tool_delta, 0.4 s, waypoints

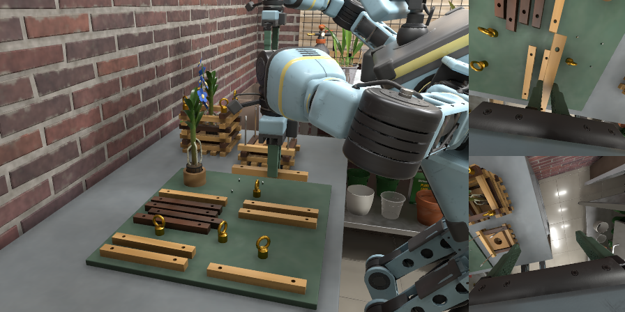R 125 146 1374, 0 100 0, 29 0 96, 110. L 83 326 758, 0 100 0, 27 0 96, 17. Base. Camera 433, 0 36 93, 100 0 0

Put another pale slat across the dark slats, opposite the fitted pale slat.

R500500500 L538626441500500501483 B500500500
